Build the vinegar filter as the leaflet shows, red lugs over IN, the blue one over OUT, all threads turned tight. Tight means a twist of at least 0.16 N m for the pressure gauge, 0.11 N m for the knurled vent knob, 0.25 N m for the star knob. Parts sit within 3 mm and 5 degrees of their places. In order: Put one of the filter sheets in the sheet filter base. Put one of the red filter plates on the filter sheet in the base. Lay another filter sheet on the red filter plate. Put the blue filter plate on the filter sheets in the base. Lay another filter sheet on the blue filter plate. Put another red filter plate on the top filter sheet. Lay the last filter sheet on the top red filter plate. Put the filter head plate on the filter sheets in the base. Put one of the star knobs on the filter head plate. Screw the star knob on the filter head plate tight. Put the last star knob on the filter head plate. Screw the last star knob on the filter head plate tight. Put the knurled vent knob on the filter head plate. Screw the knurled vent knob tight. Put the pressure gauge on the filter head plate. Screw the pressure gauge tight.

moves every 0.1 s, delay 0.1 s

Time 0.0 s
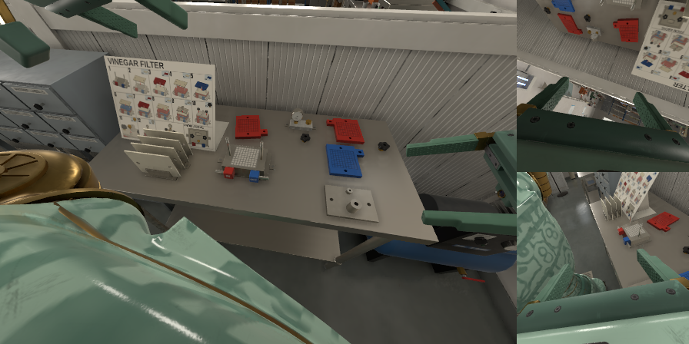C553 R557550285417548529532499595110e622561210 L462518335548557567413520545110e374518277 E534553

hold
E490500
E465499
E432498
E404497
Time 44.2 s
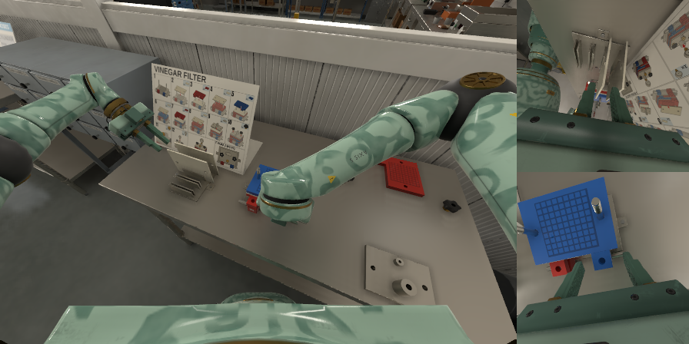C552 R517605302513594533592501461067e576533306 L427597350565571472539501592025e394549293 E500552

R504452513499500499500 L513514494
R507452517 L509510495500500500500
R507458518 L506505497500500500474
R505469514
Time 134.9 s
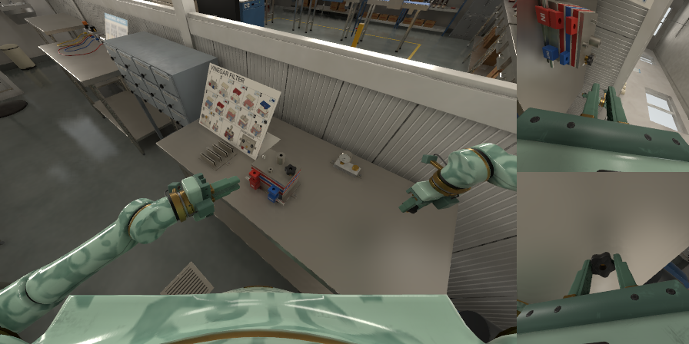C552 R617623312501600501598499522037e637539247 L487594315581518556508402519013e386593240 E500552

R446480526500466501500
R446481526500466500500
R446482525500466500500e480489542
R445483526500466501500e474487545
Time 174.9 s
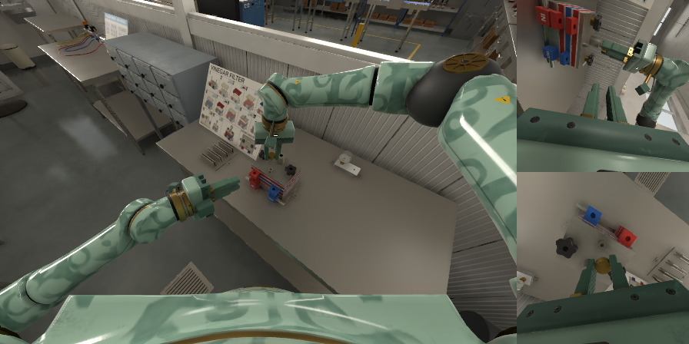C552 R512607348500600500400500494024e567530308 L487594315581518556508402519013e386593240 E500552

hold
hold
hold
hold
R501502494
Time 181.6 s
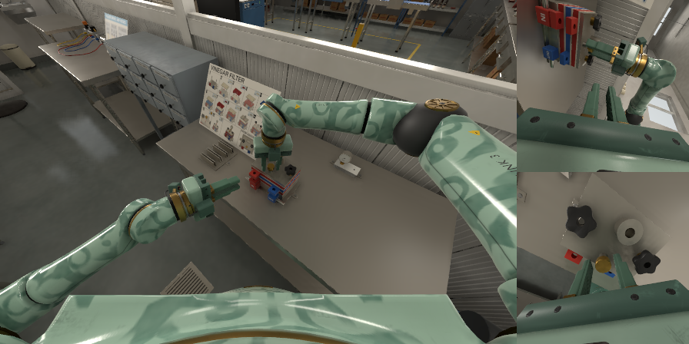C552 R511615345500600500598500520037e572545308 L487594315581518556508402519013e386593240 E500552

R500500500500443500500
R500499500500443500500
R500499499500442500500
R500499499500442500500
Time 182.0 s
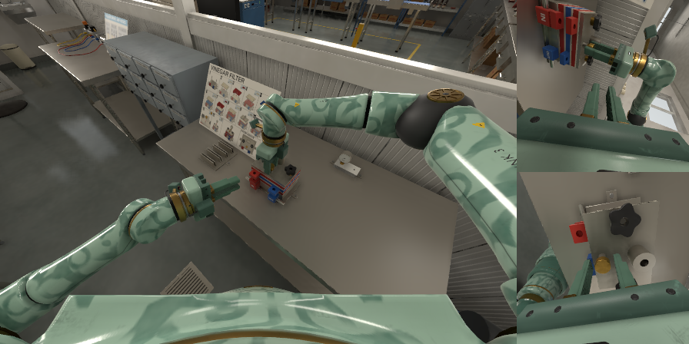C552 R512615345500600500550500587037e571541308 L487594315581518556508402519013e386593240 E500552

R500500499500443500500
R500499500500443500500
R500499500499443500500
R500499500499443500500
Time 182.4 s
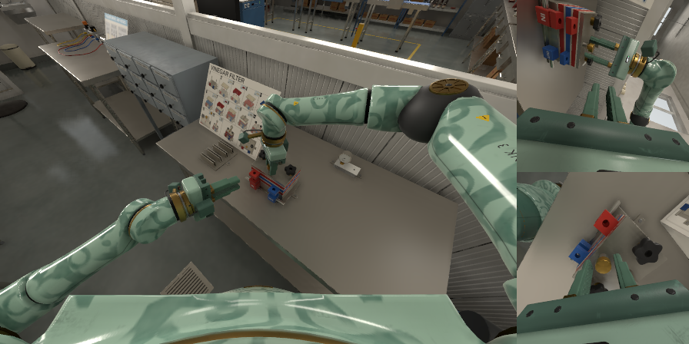C552 R511615345500600500467500594037e570538308 L487594315581518556508402519013e386593240 E500552

R501500500500442501500
R501500499500443501500
R500500499500447500500
R500499500500466500500
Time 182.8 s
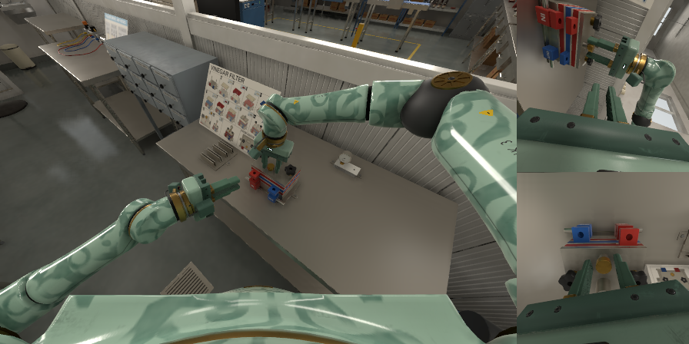C552 R512615345500600500407500538037e569535309 L487594315581518556508402519013e386593240 E500552

R500499500500492500464
R500500500500522500500e502507500
R500500499500545500500
R501500499500556500500
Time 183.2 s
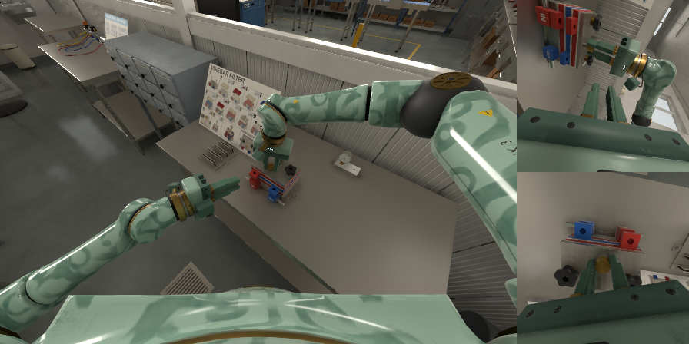C552 R511615345500600500409500541024e569535309 L487594315581518556508402519013e386592240 E500552

R500500499500558500500
R500500499499558500500
R500500499500558500500
R500500499500558500500
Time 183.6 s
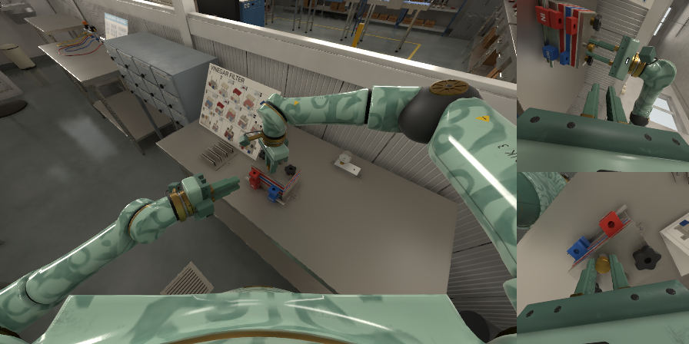C552 R511615345500600500472500596024e570538308 L487594315581518556508402519013e386593240 E500552

R500500499500556500500
R500500499500557500500
R500500499500557500500
R500500499500557500500
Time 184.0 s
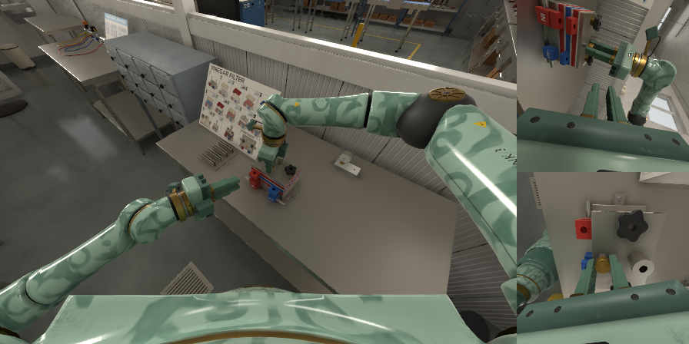C552 R511615345500600500553500585024e571541308 L487594315581518556508402519013e386593240 E500552

R500500499500557500500
R500500499500557500500
R500500499500558500500
R500500499500558500500
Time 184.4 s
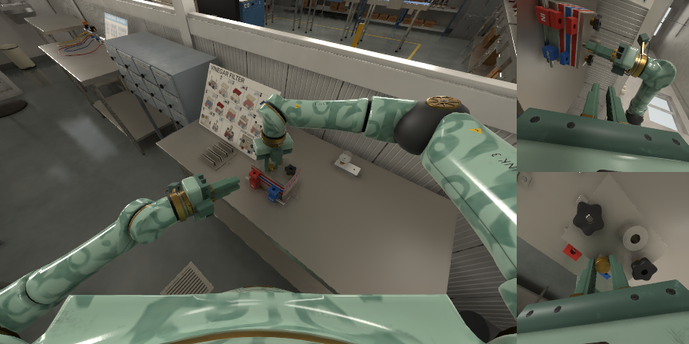C552 R512615345500600500599500516024e572544308 L487594315581518556508402519013e386593240 E500552

R500500499500558500500
R500500499500557500500
R500500500500558500500
R500500500500557500500e500514497
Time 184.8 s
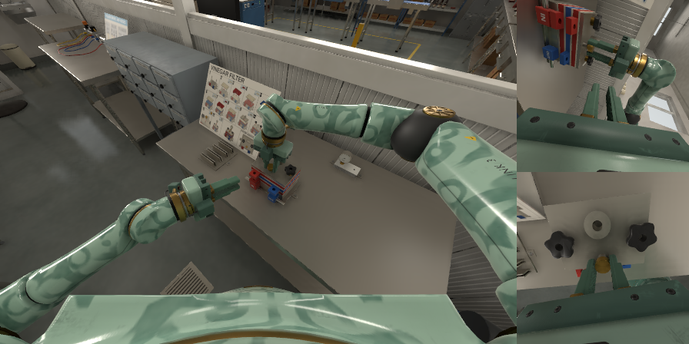C552 R512615345500600500576500436024e572548307 L487594315581518556508402519013e386593240 E500552

R500500500500557500500
R500500500500558500500
R500500500500557500500
R499500500500557501500
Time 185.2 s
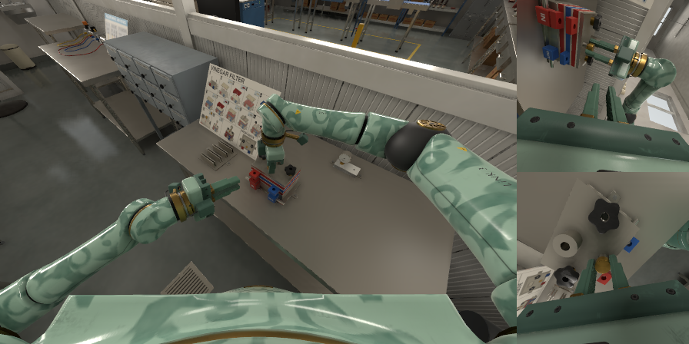C552 R512616345500600500501500400024e572554306 L487594315581518556508402519013e386593240 E500552

R499500500500553501500
R500500500500534500500
hold
hold
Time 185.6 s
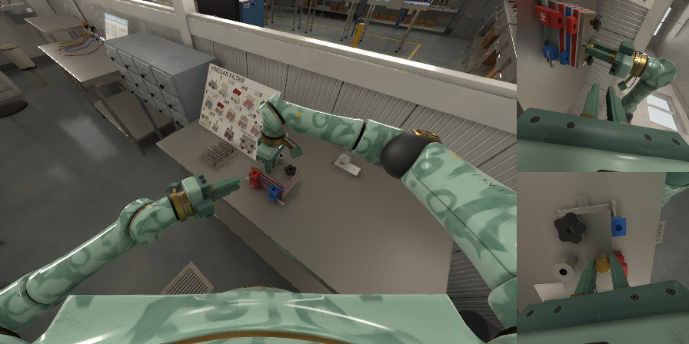C552 R512616345500600500443500418024e572558305 L487594315581518556508402519013e386593240 E500552

R500500500500500500500
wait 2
R500500500500496500513
R500500500500476500500
R500499500500455500500
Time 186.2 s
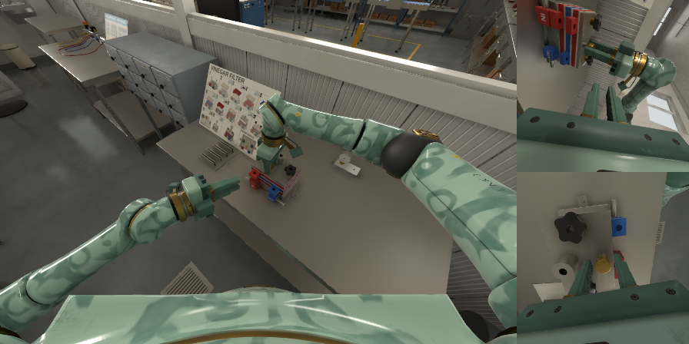C552 R512616345500600500448500414037e572558305 L487594315581518556508402519013e386593240 E500552

R500499499500445500500
R500499499500443500500
R500500499500443500500
R500500500500443500500
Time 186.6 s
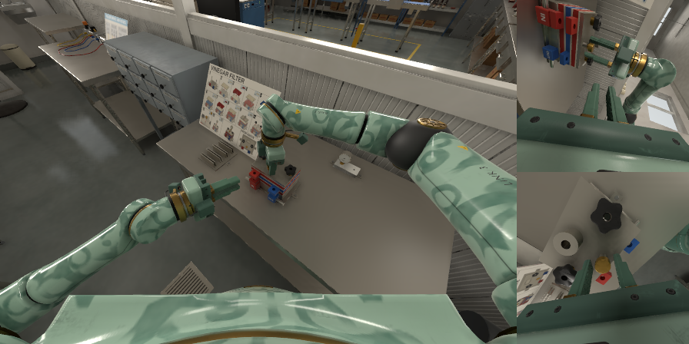C552 R512616345500600500527500404037e572553306 L487594315581518556508402519013e386593240 E500552

R500499500500443500500
R500499499499442500500
R500499499499442500500
R500500500500444501500
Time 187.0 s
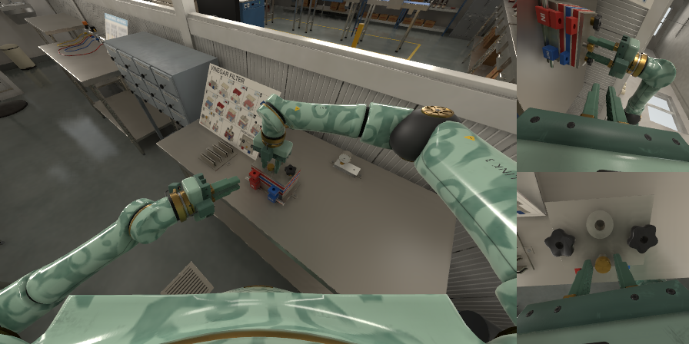C552 R512616345501600500590499457037e572548307 L487594315581518556508402519013e386593240 E500552

R500500500500443501500
R501499499500443500500
R500499499500442500500
R500500499500443500500e499495501
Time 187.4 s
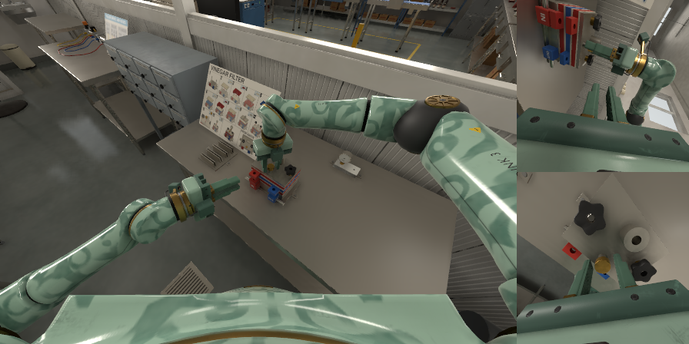C552 R512616345500600500591500541037e571544308 L487594315581518556508402519013e386593240 E500552

R500500500500444500500
R500499500500443501500
R500499500500443501500
R501500499500442500500
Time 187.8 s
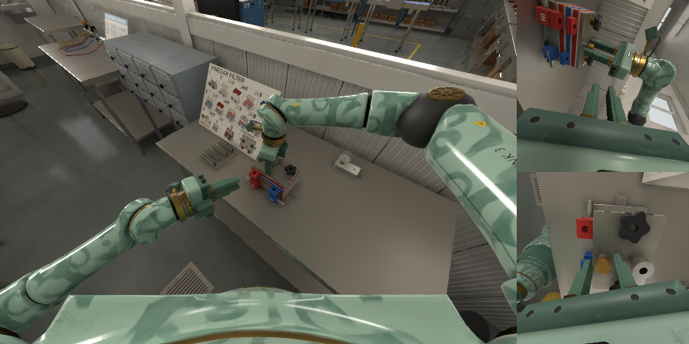C552 R511615345500600500530500595037e571540308 L487594315581518556508402519013e386593240 E500552

R500500499500443500500
R500499500500443500500
R500499500500443500500
R500499500500443500500
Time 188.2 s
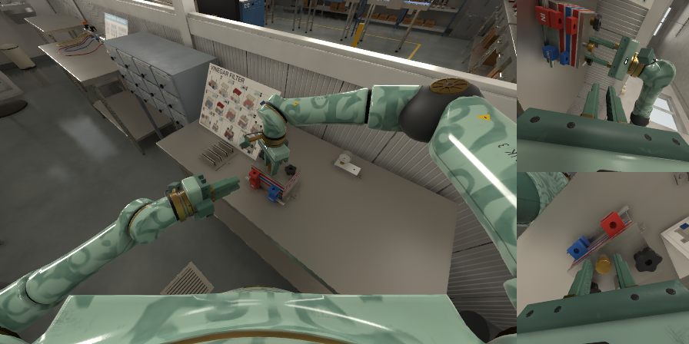C552 R512616345500600500448500585037e570537308 L487594315581518556508402519013e386593240 E500552

R500500500499443500500
R501500500500447500500
R500499499500467500500
R500499499500492500464
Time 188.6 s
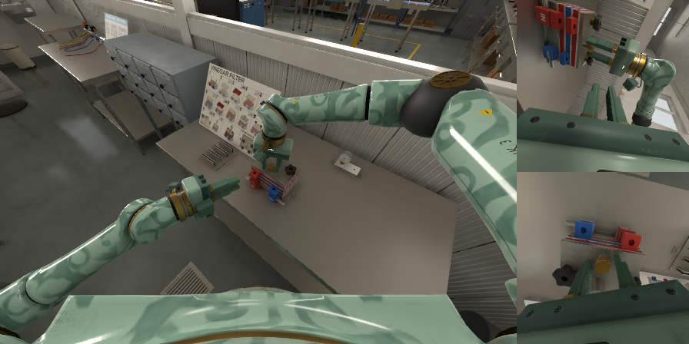C552 R512616345500600500403500523037e569535309 L487594315581518556508402519013e386593240 E500552

R500500500500522500500
R500500500500545500500
R501500500500556500500
R501500500500557500500
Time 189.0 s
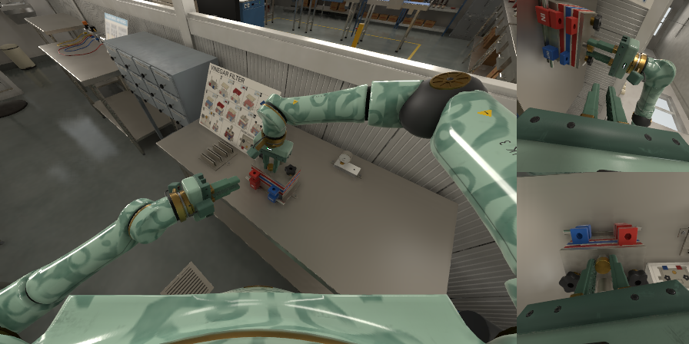C552 R511615345500600500419500559024e569535309 L487594315581518556508402519013e386593240 E500552

R501500500500558500500e502509500
R501500500500557500500
R501500499500558500500
R501500499500558499500
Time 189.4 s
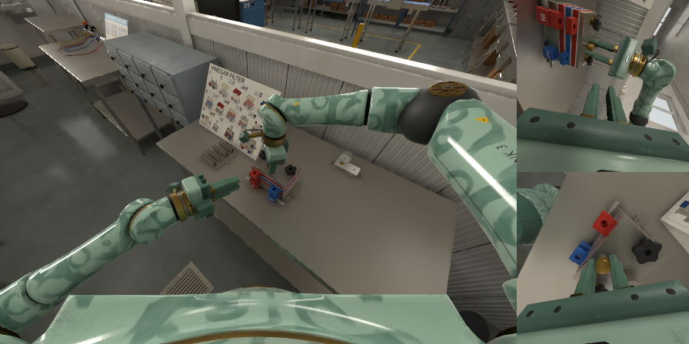C552 R511616345500600500491500600024e570539308 L487594315581518556508402519013e386593240 E500552

R501500499500557500500
R501500499500557500500
R501500499500558500500
R501500499499558500500
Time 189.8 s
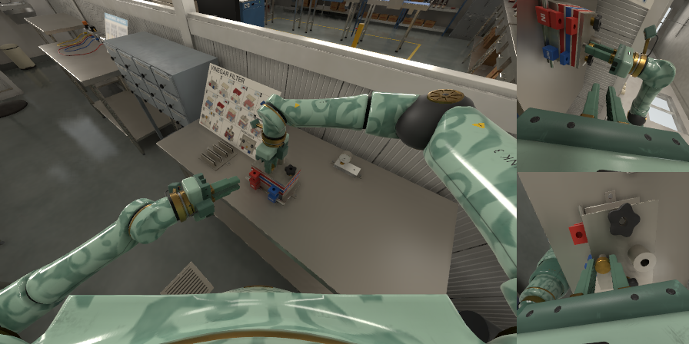C552 R512616345500600500570500571024e571541308 L487594315581518556508402519013e386593240 E500552

R500500499499557500500
R500500499500557500500
R500500499500557500500e502512498
R500500499500557500500
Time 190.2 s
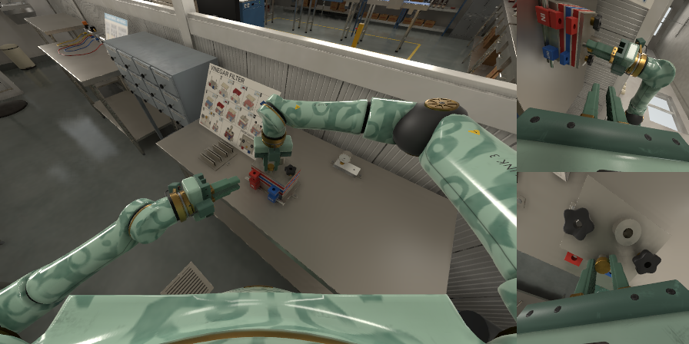C552 R512616345500600500600500494024e571545308 L487594315581518556508402519013e386593240 E500552

R500500499500557500500
R500500499500557500500
R500500499500558500500
R499500499500557500500
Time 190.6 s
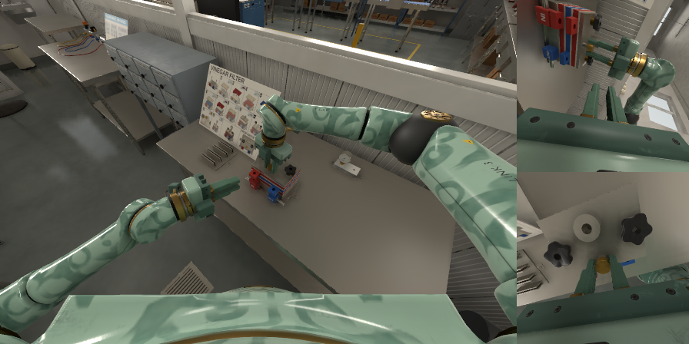C552 R512616345500600500561500421024e572550307 L487594315581518556508402519013e386593240 E500552

R499500499500557500500
R499500500500558500500
R499499500500558501500
R499499500500553501500
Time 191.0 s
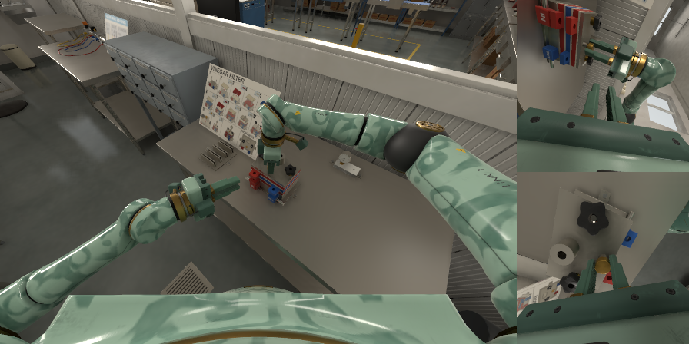C552 R512616345501600500480500402024e572554306 L487594315581518556508402519013e386593240 E500552

R499499500500533500500
R499499500500508500513
R499499500500478501500
R500500500500455500500
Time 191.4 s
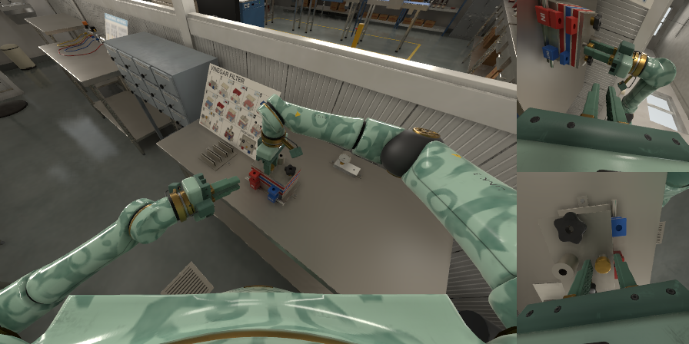C552 R511616345500600500448500414037e572557305 L487594315581518556508402519013e386593240 E500552

R501500500500444500500
R500499500500443500500
R500500499500443500500
R500500499500443500500
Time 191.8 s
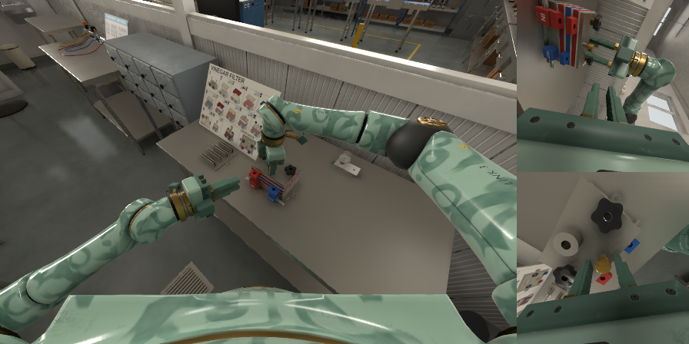C552 R512616345500600500527500404037e572552306 L487594315581518556508402519013e386593240 E500552

R500499500500443500500
R500499500500443500500
R500499500500443501500e501494501
R500499499500443501500
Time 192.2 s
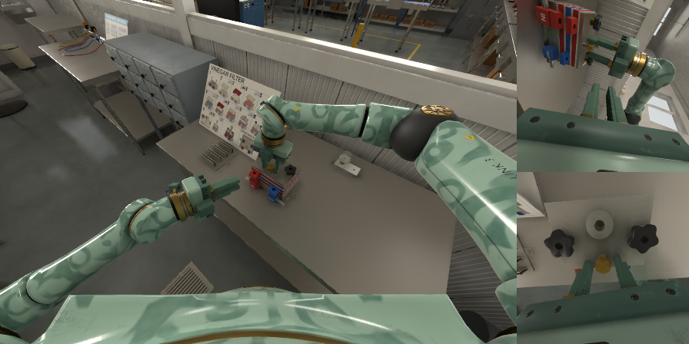C552 R511616345500600500590500457037e571548307 L487594315581518556508402519013e386593240 E500552

R501500499500443500500
R501500500500442500500
R500499500500442500500
R500499499500442500500
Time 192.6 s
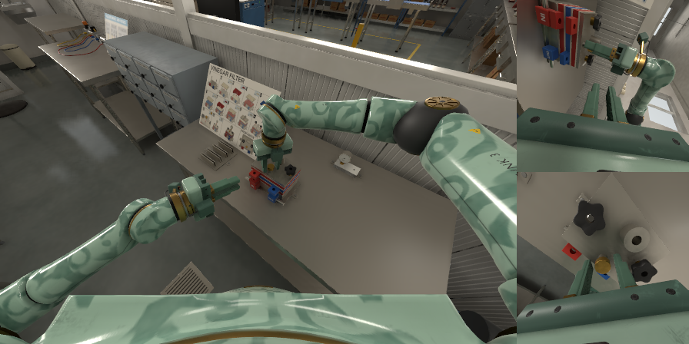C552 R512616345500600500592500540037e571544308 L487594315581518556508402519013e386593240 E500552

R500499500500443500500
R500500500500443500500
R500500500500443500500
R500500499499443500500
